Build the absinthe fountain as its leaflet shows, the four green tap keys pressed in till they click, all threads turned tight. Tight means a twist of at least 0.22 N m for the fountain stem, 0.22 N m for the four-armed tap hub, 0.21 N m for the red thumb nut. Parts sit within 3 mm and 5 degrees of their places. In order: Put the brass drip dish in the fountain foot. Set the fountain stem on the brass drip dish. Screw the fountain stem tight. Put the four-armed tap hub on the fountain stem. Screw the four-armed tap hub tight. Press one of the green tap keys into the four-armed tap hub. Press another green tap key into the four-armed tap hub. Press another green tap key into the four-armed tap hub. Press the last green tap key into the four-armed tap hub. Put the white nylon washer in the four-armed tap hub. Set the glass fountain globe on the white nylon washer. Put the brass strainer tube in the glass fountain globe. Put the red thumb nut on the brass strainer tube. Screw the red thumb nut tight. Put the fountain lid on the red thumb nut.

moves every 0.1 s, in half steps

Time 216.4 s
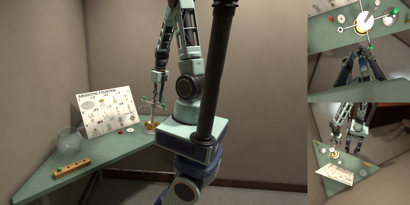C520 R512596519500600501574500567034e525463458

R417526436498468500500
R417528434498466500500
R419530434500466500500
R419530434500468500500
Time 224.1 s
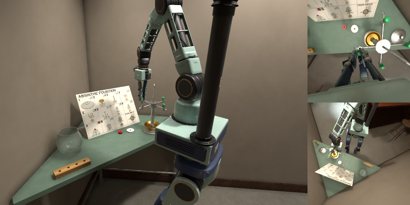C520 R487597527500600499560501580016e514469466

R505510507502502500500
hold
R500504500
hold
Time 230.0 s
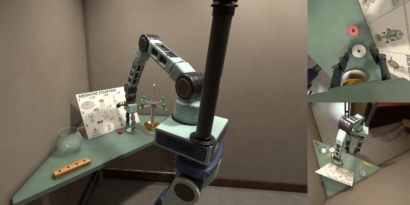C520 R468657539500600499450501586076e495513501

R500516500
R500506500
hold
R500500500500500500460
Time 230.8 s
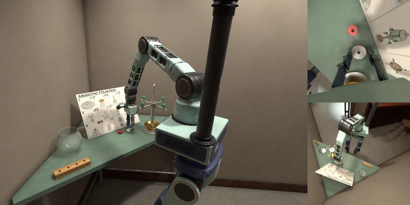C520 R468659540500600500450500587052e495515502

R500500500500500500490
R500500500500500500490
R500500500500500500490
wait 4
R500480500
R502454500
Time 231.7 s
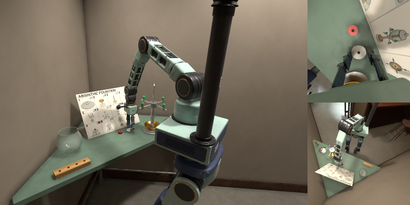C520 R467658540500600500450500587051e495513502

R506426501
R510408500500504500500
R514400501500506500500
R519400503498506500500
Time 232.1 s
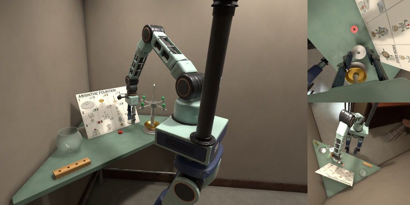C520 R469642540500600501451499587051e500499496

R519402503498506498500
R519402503498506498500
R519400503500508498500
R521400502500508500500
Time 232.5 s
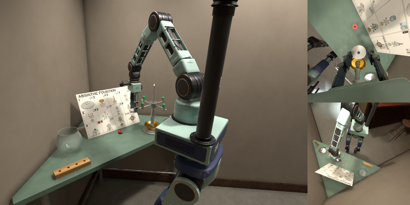C520 R474617540500600501456499590051e508485488

R519404503498506500500
R521404504498506498500e525460459
R529404505498510498500
R536406506500514500500
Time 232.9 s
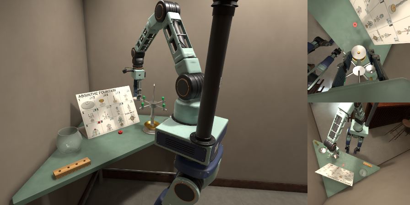C520 R479596541500600500462500592051e515475478

R542410507500516500500
R544410508500516500500
R544410506498516498500
R548412507498518498500
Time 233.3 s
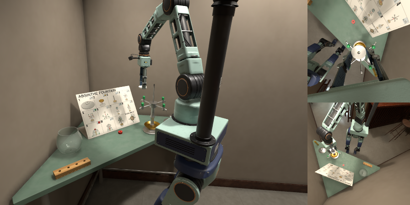C520 R488576542500600500473500596051e522469470

R563434511500524500500
R577460512500528500500
R573486511498526500500
R550508507498520498500
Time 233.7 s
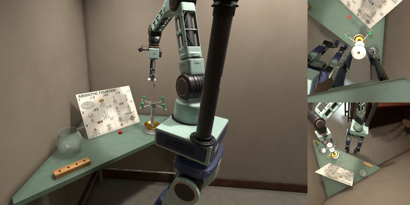C520 R501566544499600501490499599051e528466466

R527516505500512498500
R509512502
hold
R500502500
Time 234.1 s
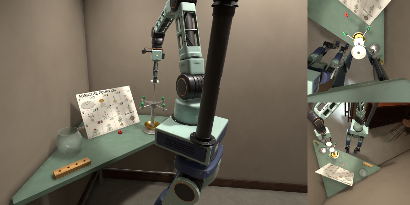C520 R507569545500600500497500600051e529466466

R500502500
hold
hold
hold
R496506503
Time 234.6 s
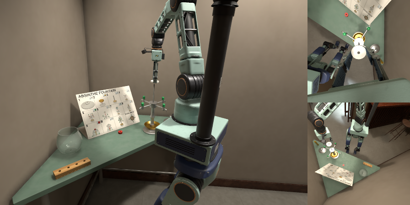C520 R507569545500600500497500600051e529466466

R495514505
R496522503
R498524500
R500516500
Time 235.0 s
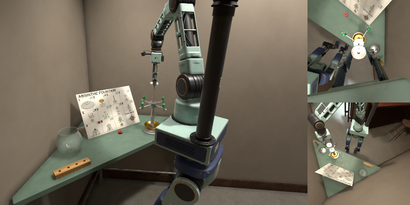C520 R506573545500600500497500600051e528467468

hold
hold
hold
R500534500
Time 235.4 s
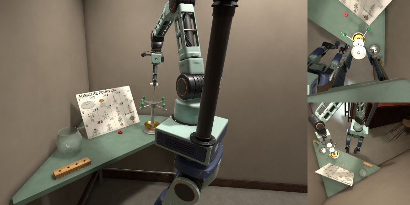C520 R506574545500600500497500600051e528467468

R500570500
R500588500
R500582502
R500584500
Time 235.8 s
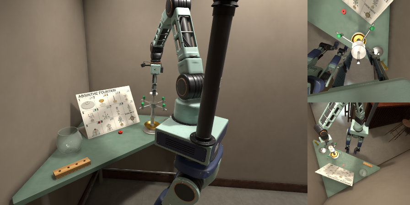C520 R506592545500600500497500600051e525471475

R500580500
R500556500
R500528500
R500516500
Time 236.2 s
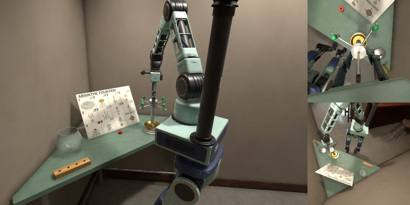C520 R506603545500600500497500600051e523475481

R500516500
R500510500
hold
hold
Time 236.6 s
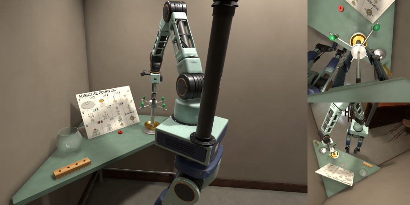C520 R506605545500600500497500600051e523476482

R500502500500500500520
hold
hold
hold
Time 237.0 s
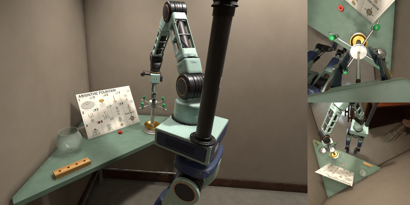C520 R506605545500600500497500600072e523476483

hold
hold
R500476500
R500436500
R500408500
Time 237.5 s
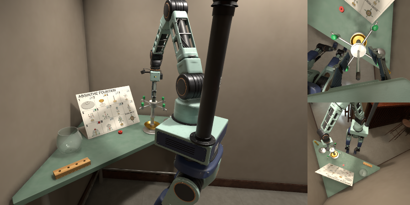C520 R506599545500600500497500600072e524473479

R500402498
R500404500
R500402500
R484424489500498498508
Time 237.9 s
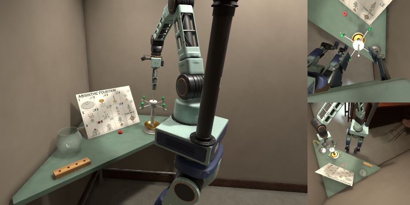C520 R506577545500600500497500600072e527467470

R454462472500496498500
R429498458498494500515
R416522450498492500500
R413532447500492500511
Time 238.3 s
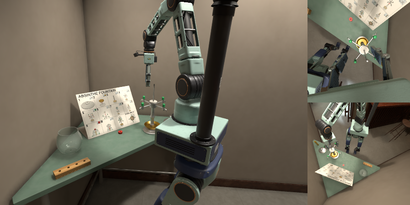C520 R495573539500600500494500600088e525466465

R413536447500494500500
R413536445500492500512
R413536449500492500500
R413534447498492502512
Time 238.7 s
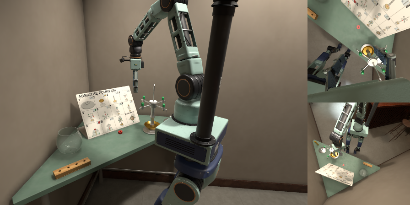C520 R473582526501600501487500599106e518468465

R413536447498492502500
R413534447500494500515
R413536447500494500500
R413534447500494502500
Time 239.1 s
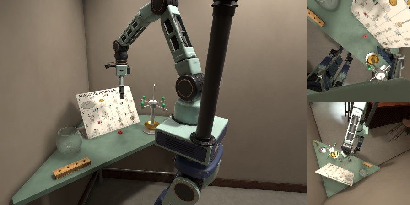C520 R454590515501600500482500598126e508471465

R413534447500494502500
R413534447
R413536445
R413536447
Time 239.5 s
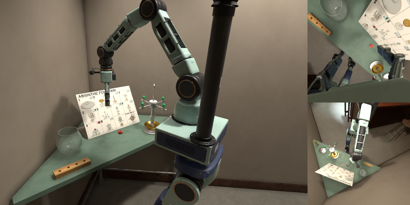C520 R438596505501600500480500598126e496478465

R413534447498498502500
R413536445
R413536447
R413536445
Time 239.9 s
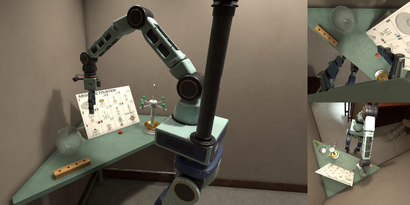C520 R416605492501600499479501598126e483487463

R415534446
R413534447500498502500
R413534449
R425536455
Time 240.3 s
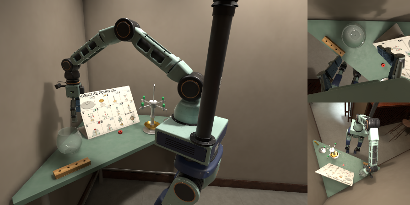C520 R397613481501600500478501598126e470500459

R445536465
R468530481
R486520492
R496510499
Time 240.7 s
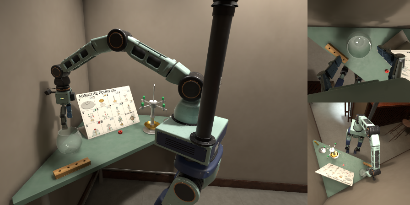C520 R389619476501600500478500598126e464509457

hold
hold
hold
R498538502
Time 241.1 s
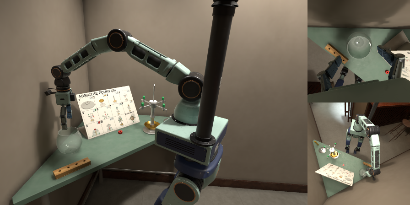C520 R389619476500600500478500598126e464509457

R496572503
R498568502
R500532500
R500512500
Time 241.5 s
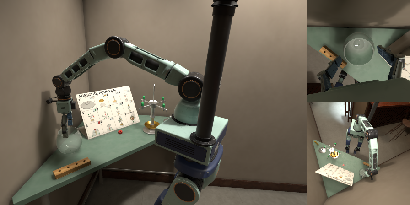C520 R388631476500600500478500598126e461516458

R500504500
hold
R500498500500500500460
hold
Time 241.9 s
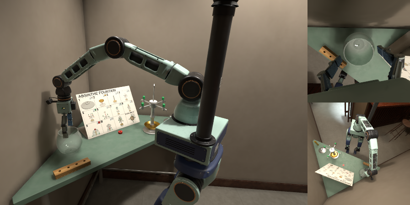C520 R388632476500600500478500598123e461516458

hold
hold
hold
hold
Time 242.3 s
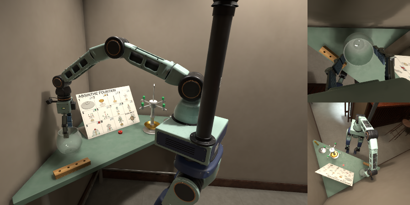C520 R388632476500600500478500598102e461516458

hold
hold
R500480498
R504456501
R521430512500504502500
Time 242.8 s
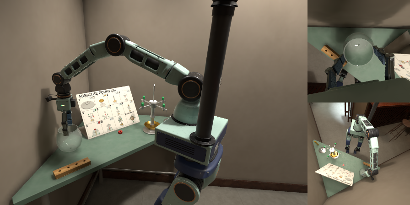C520 R389626476500600500478500598102e462514458

R544418527500508500500
R560418540500512500500e547420504
R569428544500514498500e549426503
R573434544500516498500e554432506
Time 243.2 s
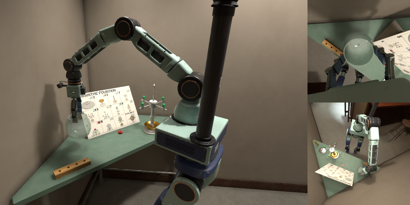C520 R402610484500600500487500599102e472497459

R575434545500516498500e556436508
R573434546500514498500e558442506
R573434546502514498500e558444504
R573434544500514500500
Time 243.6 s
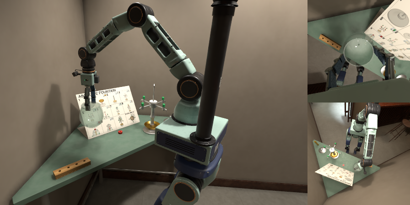C520 R419596494500600500499500600102e485483460

R573434544500514500500
R573434546500516498500
R573436544500516498500
R573436546500516498500
